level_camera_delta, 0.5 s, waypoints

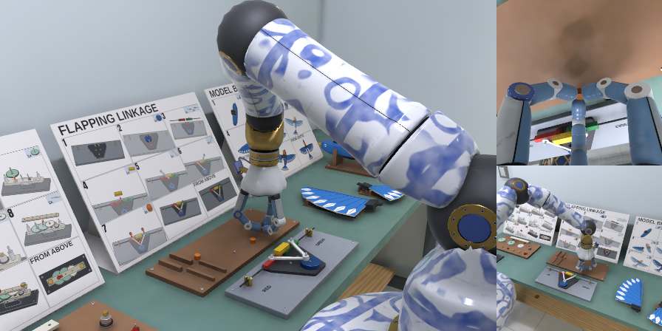R 33 456 942, 0 100 0, 100 0 10, 8, tips 0 -11 132, 11 6 132, -11 6 132. Base. Camera 485, 0 32 95, 100 -1 0

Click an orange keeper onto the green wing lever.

R549471445500517500492t500501499i498499499m503499498
